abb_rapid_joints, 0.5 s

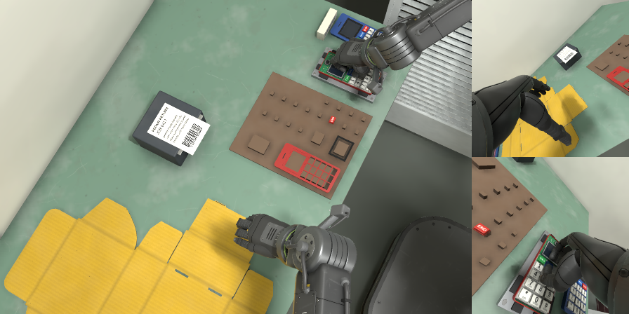R joints 87 58 -112 109 46 -55 73, 519 -256 823, -9 -3 -100, 99 -6 -9, 6, tips 15 26 91, 15 53 92, 6 37 61, -8 35 53, -18 34 47. L joints 119 55 -115 127 66 -69 78, 484 176 1011, 0 0 -100, -100 0 0, 81, tips 13 10 103, 18 -89 104, 3 -90 105, -11 -90 102, -24 -88 86. Torso joints 687. Camera 378 309 2010, 22 -22 -95, -88 -47 -9
T_ROB_R: MoveAbsJ [87.1,57.9,-112.2,109.4,45.6,-55.3,73.2], vmax, fine, tool0;
T_ROB_R: g_MoveTo 5.7;
T_ROB_R: Set_thumb [14.7,26.5,90.6];
T_ROB_R: Set_index [15.0,52.7,91.7];
T_ROB_R: Set_middle [5.6,36.8,60.9];
T_ROB_R: Set_ring [-8.4,34.9,52.8];
T_ROB_R: Set_little [-18.5,34.1,47.4];
T_ROB_L: MoveAbsJ [119.1,54.5,-114.6,127.2,66.4,-68.9,78.2], vmax, fine, tool0;
T_ROB_L: g_MoveTo 80.6;
T_ROB_L: Set_thumb [12.7,10.4,103.3];
T_ROB_L: Set_index [17.7,-89.1,104.2];
T_ROB_L: Set_middle [3.3,-89.6,105.2];
T_ROB_L: Set_ring [-10.5,-90.1,102.1];
T_ROB_L: Set_little [-23.7,-87.9,85.7];
Set_torso [686.6];

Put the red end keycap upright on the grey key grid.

T_ROB_R: MoveAbsJ [88.3,57.8,-111.0,112.0,45.8,-57.5,74.3], vmax, fine, tool0;
T_ROB_R: g_MoveTo 4.9;
T_ROB_R: Set_thumb [15.0,26.9,90.6];
T_ROB_R: Set_index [14.7,51.7,91.9];
T_ROB_R: Set_middle [5.6,36.9,61.4];
T_ROB_R: Set_ring [-8.4,33.8,55.4];
T_ROB_R: Set_little [-17.6,34.1,49.3];
